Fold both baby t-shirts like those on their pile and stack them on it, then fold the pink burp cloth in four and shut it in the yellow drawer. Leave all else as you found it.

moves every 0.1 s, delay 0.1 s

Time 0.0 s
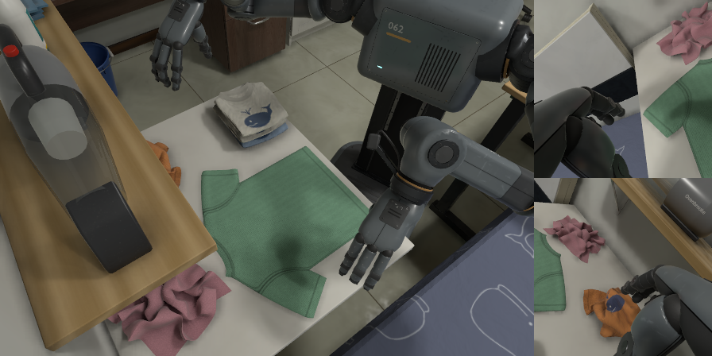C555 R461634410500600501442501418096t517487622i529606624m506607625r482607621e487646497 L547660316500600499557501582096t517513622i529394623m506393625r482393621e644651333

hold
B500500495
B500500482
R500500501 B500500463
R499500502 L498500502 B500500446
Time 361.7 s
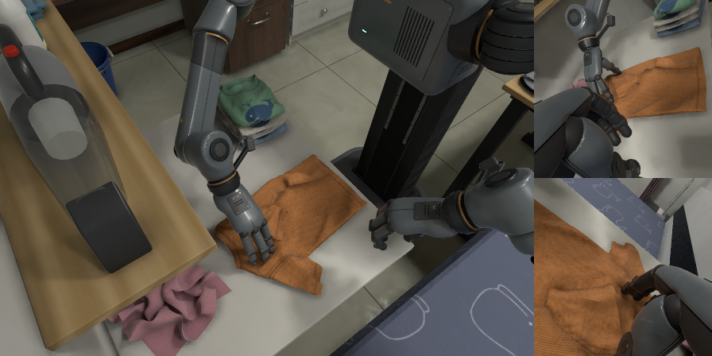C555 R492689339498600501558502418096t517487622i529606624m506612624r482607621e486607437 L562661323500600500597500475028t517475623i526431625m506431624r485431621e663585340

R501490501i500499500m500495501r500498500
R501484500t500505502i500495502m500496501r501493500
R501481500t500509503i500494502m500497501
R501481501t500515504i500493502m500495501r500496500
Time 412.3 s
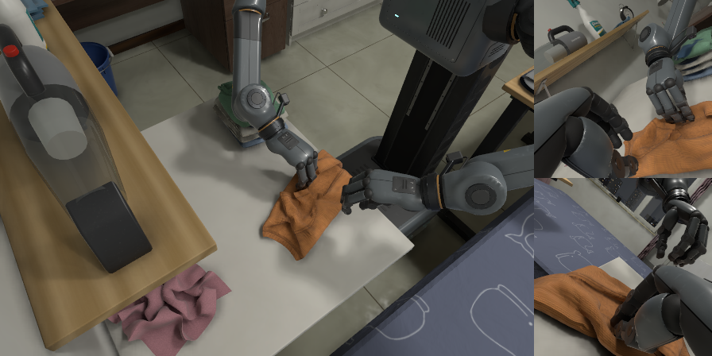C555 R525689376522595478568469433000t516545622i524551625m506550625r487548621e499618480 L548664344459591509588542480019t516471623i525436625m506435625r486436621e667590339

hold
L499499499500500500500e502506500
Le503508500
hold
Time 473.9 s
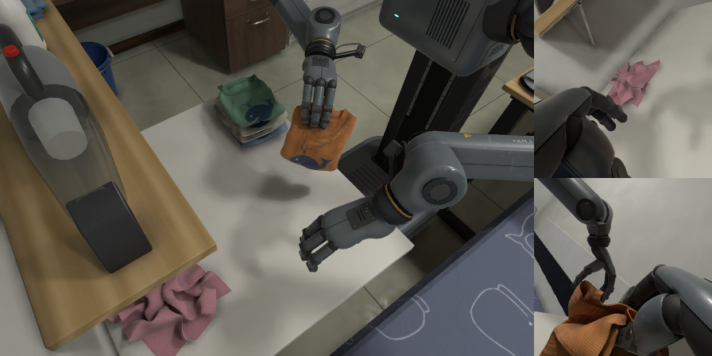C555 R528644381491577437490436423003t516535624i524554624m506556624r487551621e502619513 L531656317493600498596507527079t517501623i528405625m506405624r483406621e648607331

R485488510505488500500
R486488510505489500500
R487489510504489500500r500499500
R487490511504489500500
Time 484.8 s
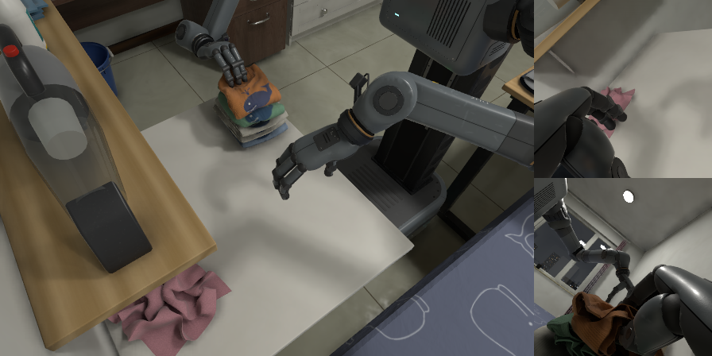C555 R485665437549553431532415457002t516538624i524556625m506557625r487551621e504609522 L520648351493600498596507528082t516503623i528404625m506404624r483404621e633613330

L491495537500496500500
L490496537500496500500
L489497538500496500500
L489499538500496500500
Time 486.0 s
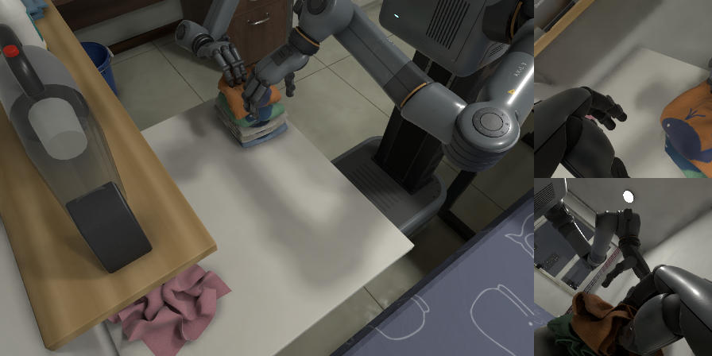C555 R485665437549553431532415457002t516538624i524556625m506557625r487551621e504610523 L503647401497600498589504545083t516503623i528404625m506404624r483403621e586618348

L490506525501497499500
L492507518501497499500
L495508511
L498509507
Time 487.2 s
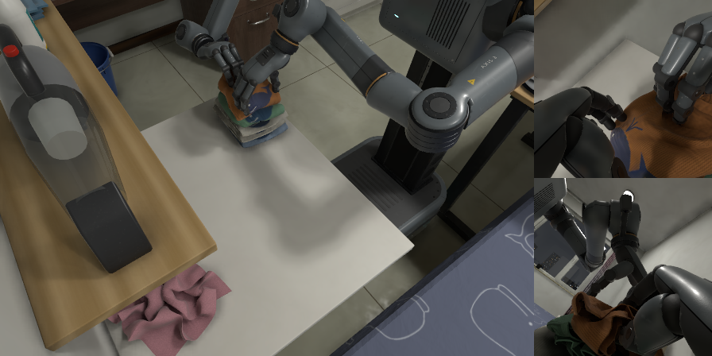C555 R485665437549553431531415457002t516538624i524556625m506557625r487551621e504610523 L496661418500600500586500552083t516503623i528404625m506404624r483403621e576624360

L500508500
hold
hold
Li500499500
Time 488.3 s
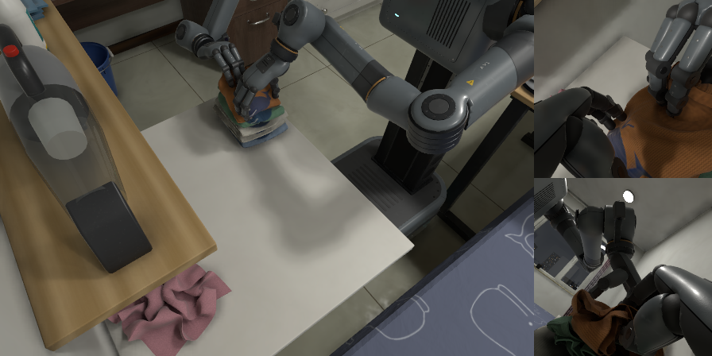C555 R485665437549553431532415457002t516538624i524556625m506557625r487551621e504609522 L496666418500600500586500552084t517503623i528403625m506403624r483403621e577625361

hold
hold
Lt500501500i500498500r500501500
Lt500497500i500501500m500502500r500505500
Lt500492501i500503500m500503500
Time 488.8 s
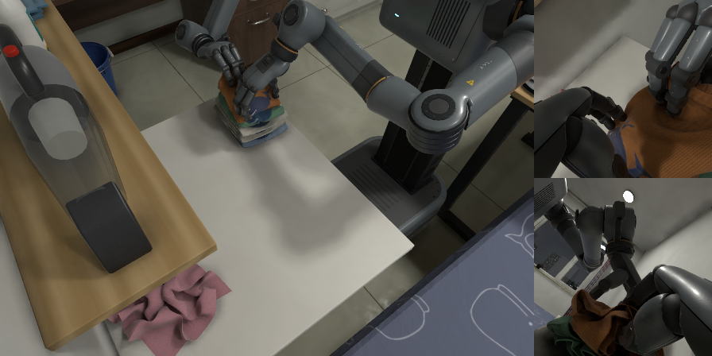C555 R485665437549553431532415457002t516538624i524556625m506557625r487551621e504609522 L496666418500600500586500552085t517504624i528402625m506403624r483403621e577625361

Lt500487501i500506500m500504500
Li500505501r500502500
Lt500494500i500504500m500503500r500503500
Lt500500499i500502500r500503500
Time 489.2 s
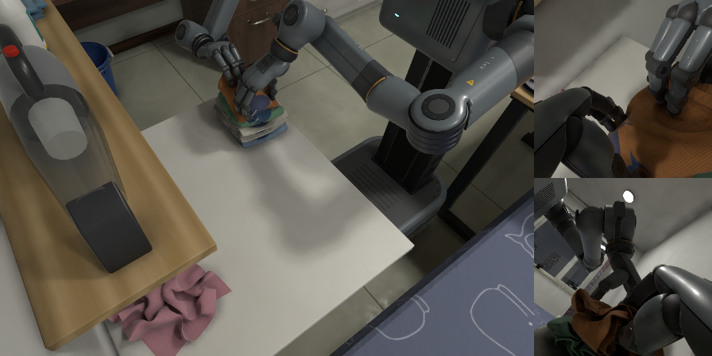C555 R485665437549553431531415457002t516538624i524556625m506557625r487551621e504609522 L496666418500600500586500552069t517493625i528407626m506407624r483408621e577625361

Rt503522491i499487495m500494497r500500499 Lt500503499i500500499r500503500
R500499500t502513495i499492497m500496498r500502500 Li500500499m500502500r500503500
R500498500t501498499i500503499m500503500r499507500 Li500501500r500503500
R500498500t500496500i500504500m500502500r499508500 Lm500503500r500503500
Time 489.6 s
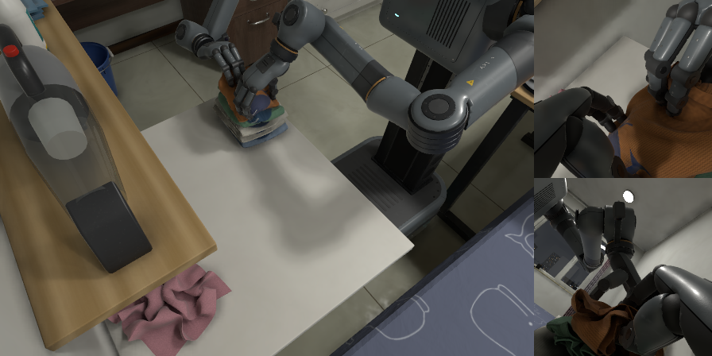C555 R485665437549553431531415457003t516537624i524556625m506557625r487553621e504609522 L496666418500600500586500552071t517495624i528408625m506408624r484412621e577625361

R500498500t500495500i500505500m500504500r499508500 Lt500501500
R500498500t500494500i500505500m500503500 Li500501500
R500498501t500494500i500505500m500505500r499506500 Lm500501500
Rt500497500i500502500m500502500r500503500 Lt500501500
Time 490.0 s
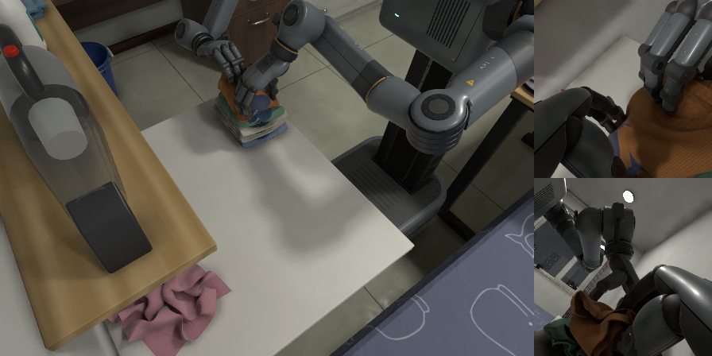C555 R484664437549553431531415457015t517531623i525562625m506562625r486562621e504609523 L496666418500600500586500552070t517496624i528409625m506410624r484414621e577625361

R499499501t500496500i500504500m500505500r500505500
R499499501t501500500i500501500m500501500r500501500
R497499504t500497500i500503500m500503500r500503500
R494499508t500499500i500501500m500501500r500501500
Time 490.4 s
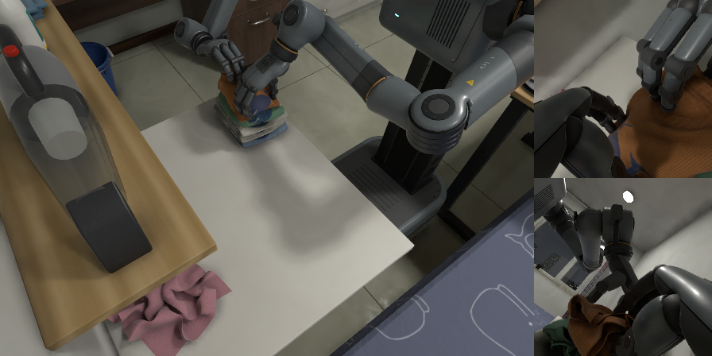C555 R484664438549553431532415457021t517528623i525566625m506566625r486566621e504608523 L496666418500600500586500552071t517497624i528409625m506410624r484414621e577625361

R491500513t500498500i500502500m500502500r500502500
R489500516i500501500m500501500
R488500517m500501500
R488499517
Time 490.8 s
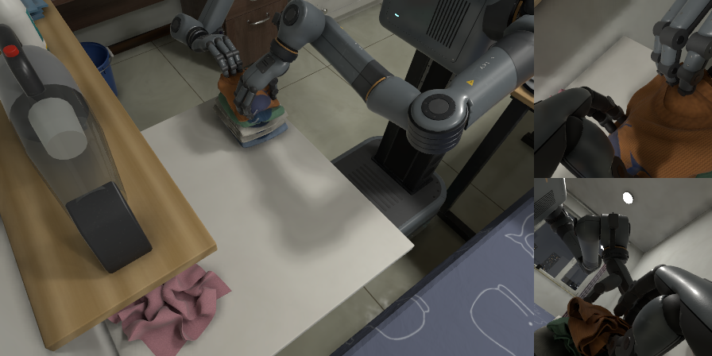C555 R480663443549553431532415457025t517526623i525568625m506568625r486568621e504609523 L496666418500600500586500552071t517497624i528409625m506410624r484414621e577625361

R488499517t500499500i500501500m500501500r500501500
R488499517
R488499517501500501500t500499500
R488498517
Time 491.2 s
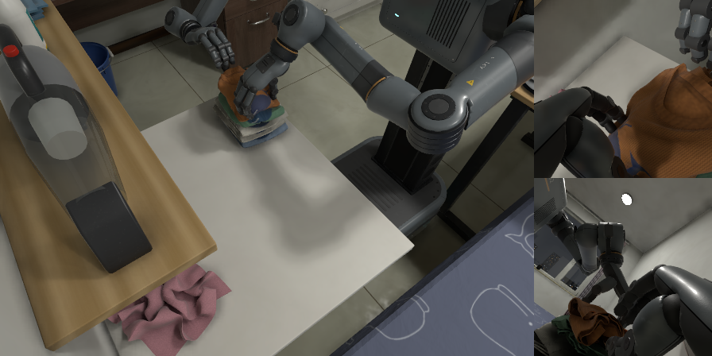C555 R475663451549553431532415457027t517526623i525569625m506569625r485569621e505610523 L496666418500600500586500552071t517497624i528409625m506410624r484414621e577625361

R490498515502500501500t500499500
R492498511502500501500
R494495508502501502500i500501500m500501500r500501500
R496491505503501502500e501489504
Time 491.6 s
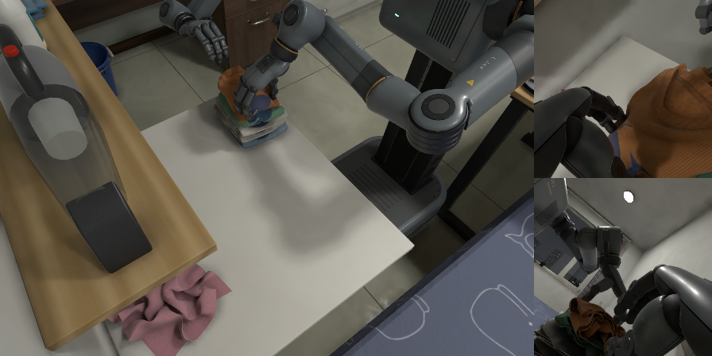C555 R470662457548556432533417455028t517525623i525569625m506569625r485569621e505610524 L496666418500600500586500552071t517497624i528409625m506410624r484414621e577625361

R498487503504501503500t500499500e502484506
R497482501505502504500
R497478501507503504500
R498475500508503505500
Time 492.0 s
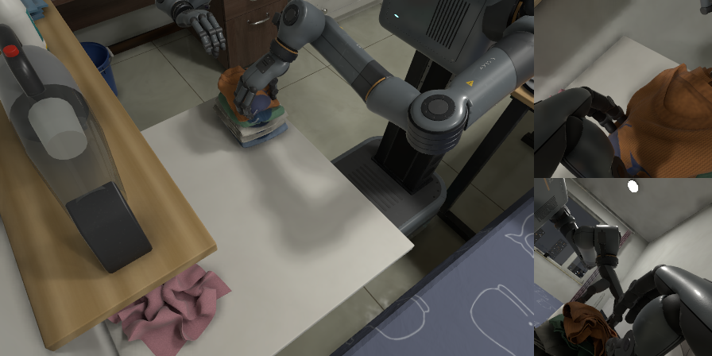C555 R469656458543563435535422448029t517524623i526570625m506570625r485570621e506604526 L496666418500600500586500552071t517497624i528409625m506410624r484414621e577625361

R498473499508504505500
R498471499508504505500
R499478499506503504500
R500490499503501502500
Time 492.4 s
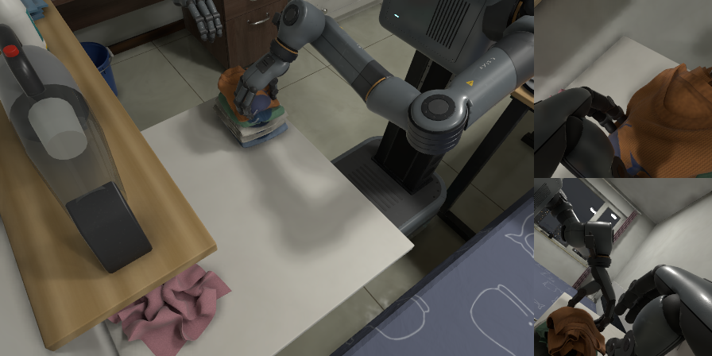C555 R468646458536572440538431438029t517524623i526570625m506570625r485570621e510595533 L496666418500600500586500552071t517497624i528409625m506410624r484414621e577625361

hold
R499501500500500500500
hold
hold
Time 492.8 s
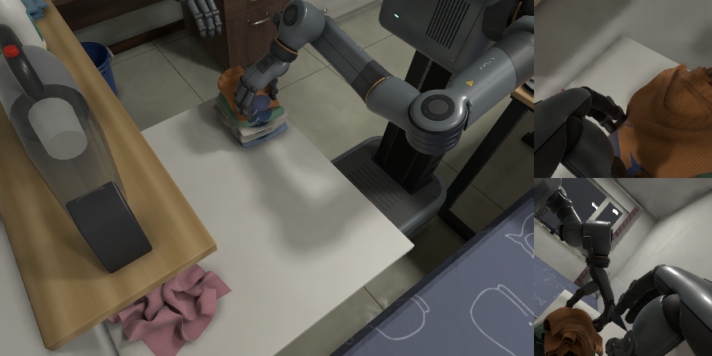C555 R467644458533574442538433436029t517524623i526570625m506570625r485570621e511593534 L496666418500600500586500552071t517497624i528409625m506410624r484414621e577625361

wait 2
R500499500500501500500 L500496500
R500498500 L501492500t500501500i500499500
R499498499500502500500 L501489499t500502500m500499501r500498500
R499498499501502500500 L500489499t500503500i500498500m500497501r499494500
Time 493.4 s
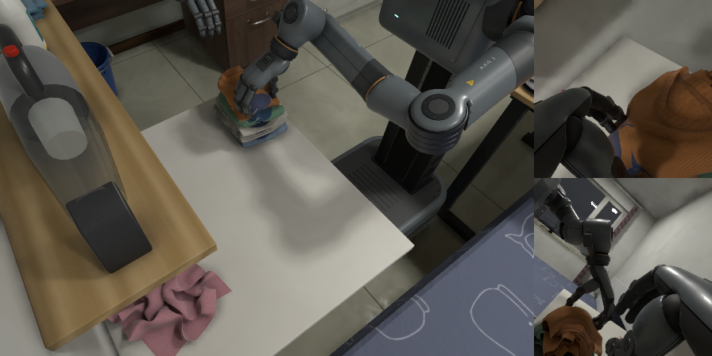C555 R467644458533574442538433436029t517524623i526570625m506570625r485570621e512593534 L496664418500600500586500552071t517497624i528408625m506410624r484414621e577624360

R499498499501503500500 L499489499t500505500i500496500m500494500r499490500
R499498499501504501500 L500489499i500497500
R499498499501505501500 L501489499
R499498499501505500500 L501489499t500502500i500499500m500500499r500499500
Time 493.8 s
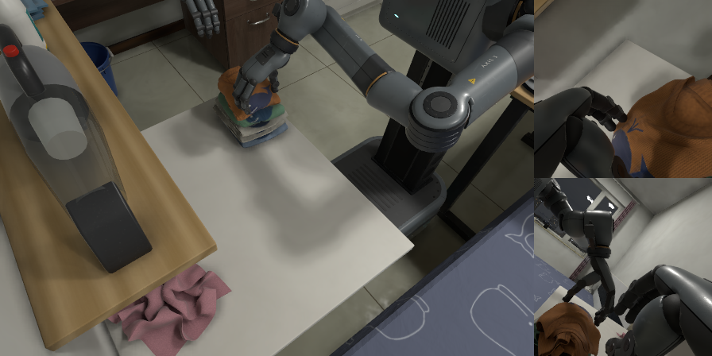C555 R466643457530575441535434433029t517524623i526570625m506570625r485570621e513592535 L496659418500600500586500552081t516502624i528405625m506405625r483405621e576623360

R499498499501505500500 L500489499t500497500i500501500m500502500
R499498498501506501500 L500489498t500499500m500501500r500501500
R499498498501507501500 L500489497t500498500i500501500m500501500
R499497498501508501500 L501489496t500494500i500504500m500503500r500502500
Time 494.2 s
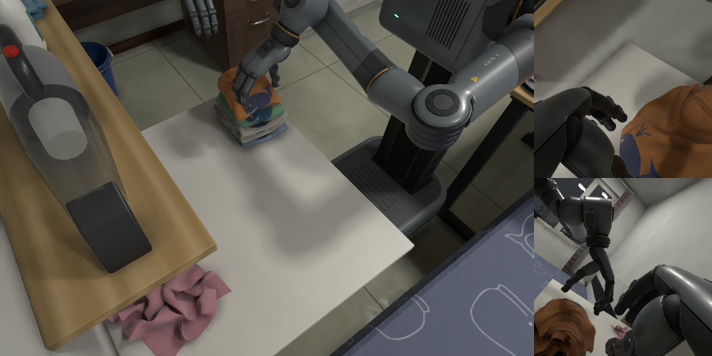C555 R466642457525576440530435430029t517524623i526570625m506570625r485570621e515590538 L496655417500600500586500552079t517501624i528405625m506406624r483404621e576621360

R499497497501509500500 L503490493500500501500t500501500i500499500m500501500
R500498496502511500500t500499500i500501500m500501500r500501500 L505490488500501501500t500496500i500502500m500502500r500502500
R501498495502514501500 L507489482499502502500t500501499m500500501e512493483
R501497494502515501500t500499500i500501500m500501500 L509488477499503502500t500497500m500502500r500502500
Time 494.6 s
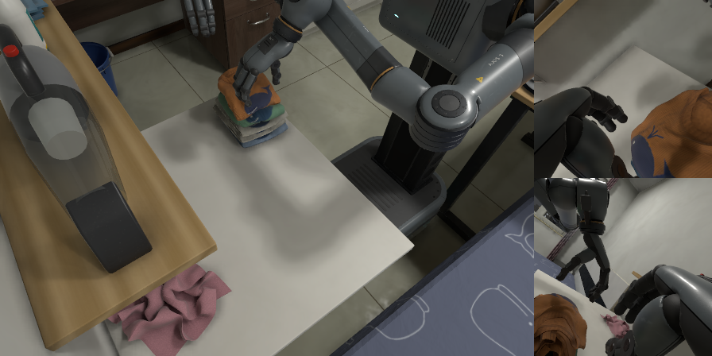C555 R465642456516578439520437425030t517524623i526570625m506570625r485570621e519588541 L498650414499600500586501551076t516499624i528406625m506407624r483406621e578620357

R501498492503516500500m500501500 L511489473499503502500t500501500m500501500
R501498491503518500500t500499500i500501500r500501500 L512490469499503502500t500497500i500501500r500503500
R502498491503519500500 L512490466498504503500t500490500i500505500m500502500
R503498491503518500500t500499500m500501500 L514491465498504503500t500497500i500503500m500503500r500503500
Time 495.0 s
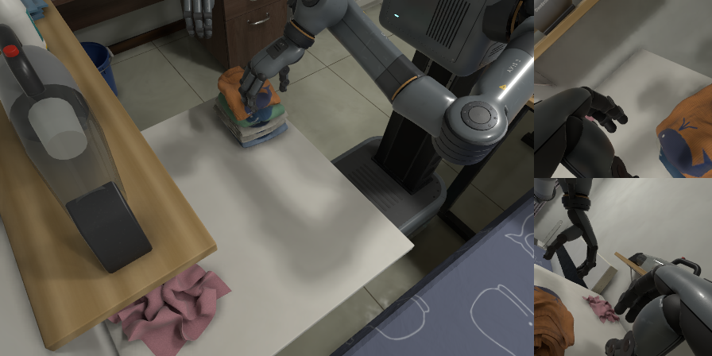C555 R464641452501580440501440420032t517523623i526571625m506571625r485571621e527584547 L502645402496600498588504547072t517497624i528408625m506409625r483409621e586618348

R504498491504518500500 L514493464499504503500i500501500m500502500
R504498491504517500500t500499500i500501500r500501500 L514495464499504502500t500495500i500503500m500504500r500503500e535496479
R504498491504515500500 L513497465499504502500t500501500i500499500m500501500e534495482
R505500492504513499500 L511499468499503502500t500495500i500503500m500502500r500503500e533497485
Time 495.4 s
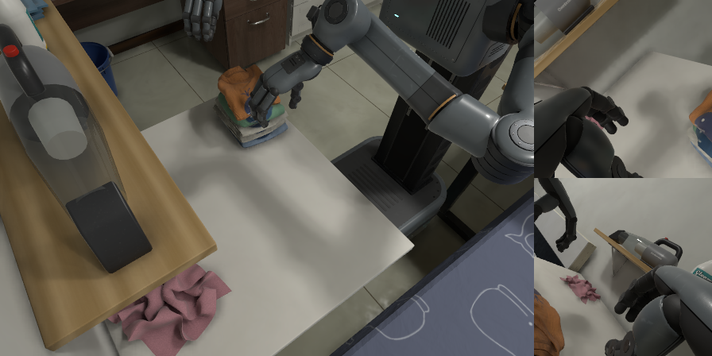C555 R465640449486583446479445419033t517522623i526572625m506572625r485572621e534581551 L508642387491600496591509541064t517492624i527412625m506412625r484412621e601617338

R504500494503510499500 L508500476499502501500t500501500i500501500m500502500
R503500496502507499500 L506501484t500498500
R503501498502505500500 L504501488500501500500t501490499i500505500m500504500
R502500500502505500500 L504501488500502500500t500500499i500500499m500501500
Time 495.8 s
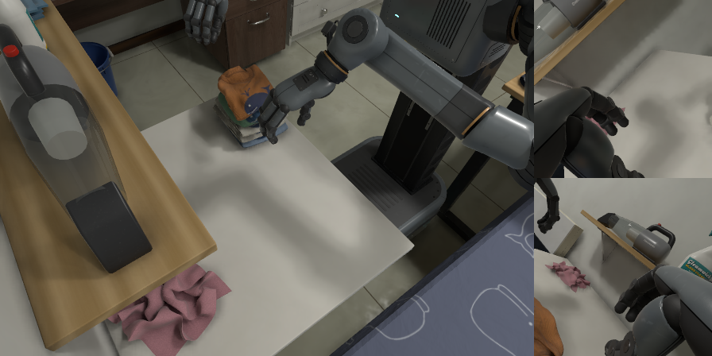C555 R467640446480586452467448421034t517522623i526572625m506572625r485572621e537581552 L511642376489599496592512538060t517490624i527414625m506414625r484414621e612616333

R503500498502504500500 L505501488500502501500t500504500i500501500
R506501494502504499500t500499500m500501500 L506502485t500505500i500501500m500501500r500502500
R508502491502505498500e499516502 L506502481500501501500t500502500
R509503491503507498500e496506498 L507503478500502501500
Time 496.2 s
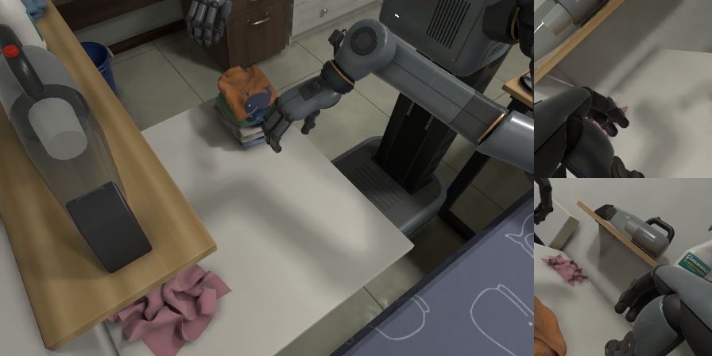C555 R469641445477587457460451422034t516522623i526572625m506572625r485572621e539589555 L513643370488599496592512536057t517490624i527416625m506416625r484415621e618616332

R510504491504508498500e496500499 L509504475499503501500r500502500
R512504490504509498500e494498497 L511505469499503501500t500495500i500502500m500501500
R514505489504509497500e491494494 L512506465500503501500t500497500i500503500m500503500r500503500
R514506489504509496500e488489492 L512506463500503501500t500495500i500503500m500502500
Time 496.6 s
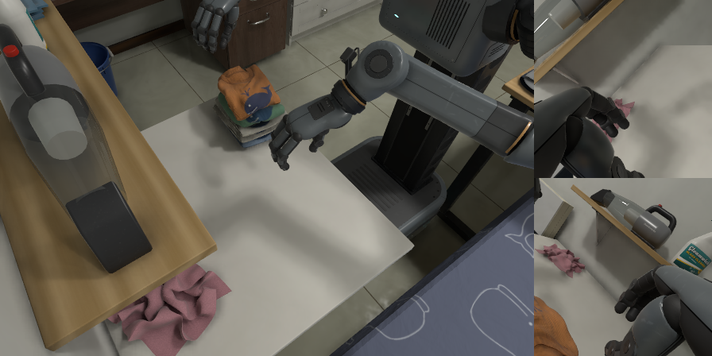C555 R473642442475590465450457425035t516521623i526572625m506573625r485572621e537590554 L517644359487599495594514532055t517489624i527417625m506417625r484417621e629615330

R513507490505509496500 L512507464500503501500t499500500i500501500r500501500
R512507491505508496500 L511507466500502501500t500498500i500501500m500501500r500502500
R512508492504507496500 L511507469500502501500t500493499i500505499m500503499r500503500
R509507493504506496500 L510505471499502502500t500498500i500503500m500503500
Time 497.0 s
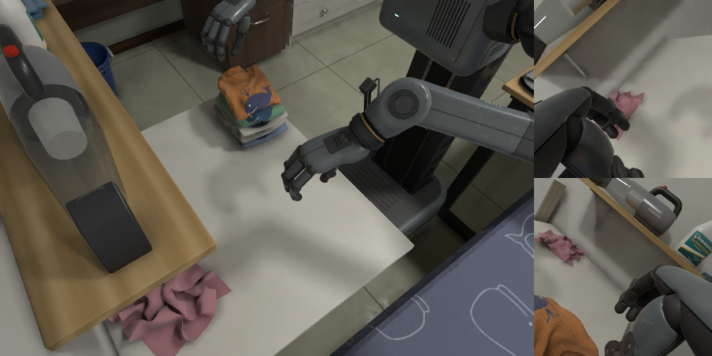C555 R478645437476594474438465430035t516521623i526572625m506573625r485572621e531586550 L522647344485599496595515528050t517486624i527420625m506419625r484420621e641611330

R506507495504505496500 L509505473t500496500i500503500m500502500r500503500
R504507497504504496500 L508504476t500501500i500500501r500501500
R503508498504503496500 L508503479500500501500t501500500i500501500r500502500
R503508499504502496500 L507503481t500496500i500503500m500502500
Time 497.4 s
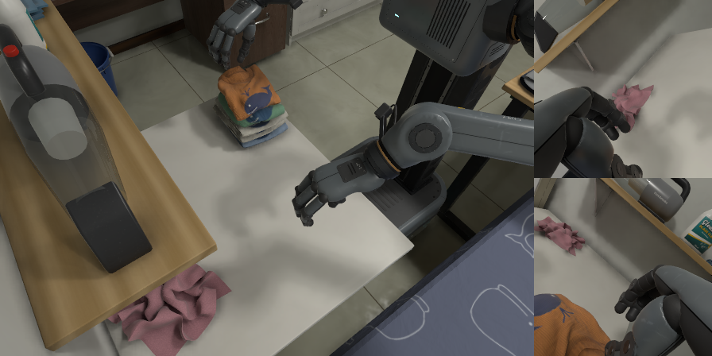C555 R481649436480596481430473434035t516521623i526572625m506573625r485572621e526582545 L526649332483599495595517526042t517481623i526424625m506422624r485423621e648608331

R503508500504502496500 L507503482500500501500t500499500i500502500m500503500r500502500
R503508500504502496500 L506503483t500497500i500502500m500501500
R502509500504503496500 L505502484500500501500t500501500e506493501
R502510499504502496500 L505502485i500500499m500501500
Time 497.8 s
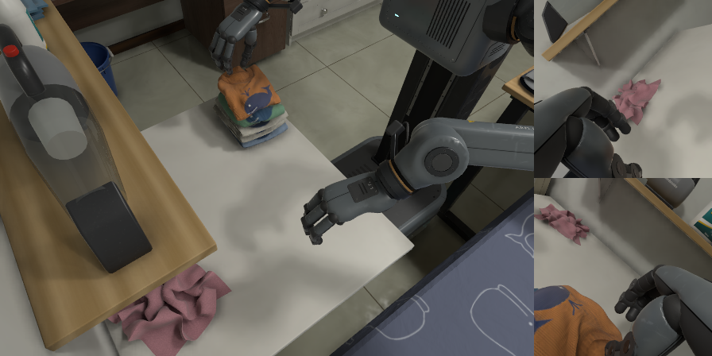C555 R483652435486598487427481435035t516521623i526572625m506573625r485572621e523579542 L529651324482598495595519526038t517480623i526426625m506424624r485425621e652606332

R501510499504501496500 L505501487499499501500i500501500m500500501r500501500
R501509500503501496500 L505501488t500496500i500503500m500501500
R501509500503501496500 L504501489500500501500t500499500i500501500m500503500r500502500
R501509500503501496500e494499494 L504502490t500497500i500501500
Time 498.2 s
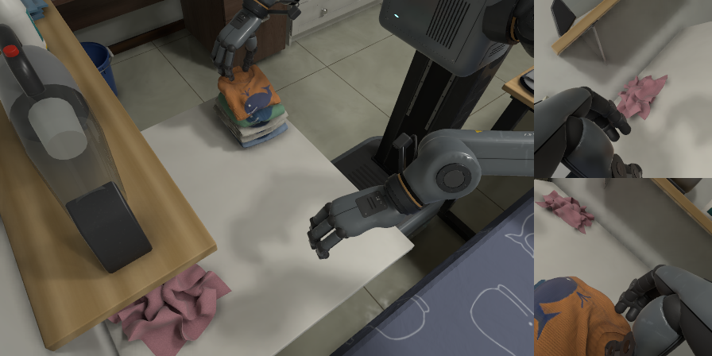C555 R483656435491599493424488436035t516521623i526572625m506573625r485572621e520577538 L531651319481598494594520526039t517480623i526427624m506424625r485425621e654604332

R501508500503501496500e494502494 L503502492t500501500i500499500
L502501496
hold
L500500500
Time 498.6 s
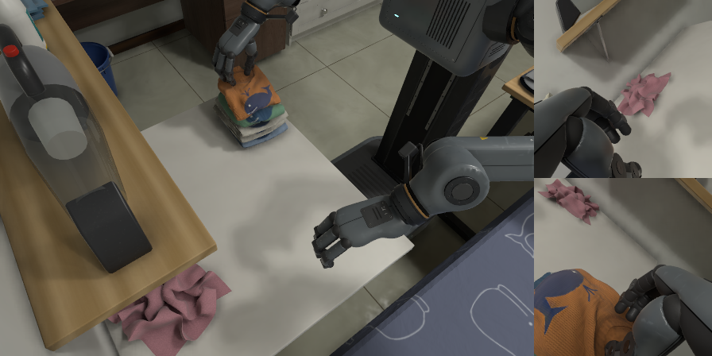C555 R484660435497600497423495436035t516521623i526572625m506573625r485572621e518577535 L532652315480598495594521526035t517479623i526427625m506427625r485427621e655603332

hold
R500501500t500498501i500503500m500502500r500503500
R499504499
R500507500501499499500t500497500i500503500m500503500r500503500
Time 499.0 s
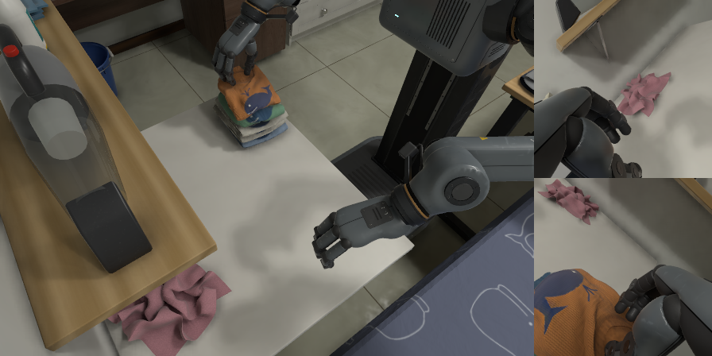C555 R484660435496600497423495436036t516520624i526573625m506573625r485573621e518577535 L532652315480598495594521526036t517479623i526427625m506427625r485427621e655603332

R500508500t500497500i500502500m500503500r500502499
R500508500e497504498
R500506500t501497500i500503500m500503500r500503500e497507498
R500505500e498505500
